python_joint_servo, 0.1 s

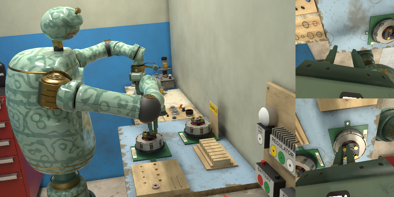R joints 82 16 -88 102 112 -111 -156, 408 -18 947, 0 0 -100, -99 -13 0, 11. L joints 102 55 -93 125 129 -109 85, 388 221 1045, 0 0 -100, -34 -94 0, 45. Torso joints 353. Base. Camera 242 -1300 1519, 11 94 -31, 99 -14 -7
right.servo_j([1.430, 0.287, -1.536, 1.786, 1.960, -1.936, -2.717])
right.gripper.move(0.011)
left.servo_j([1.786, 0.961, -1.625, 2.179, 2.253, -1.904, 1.478])
left.gripper.move(0.045)
torso.move(0.353)
base.move(0.000, 0.000, 0.000)

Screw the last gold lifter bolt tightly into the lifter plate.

right.servo_j([1.467, 0.282, -1.576, 1.780, 1.964, -1.885, -2.415])
right.gripper.move(0.007)
left.servo_j([1.786, 0.962, -1.624, 2.178, 2.252, -1.904, 1.476])
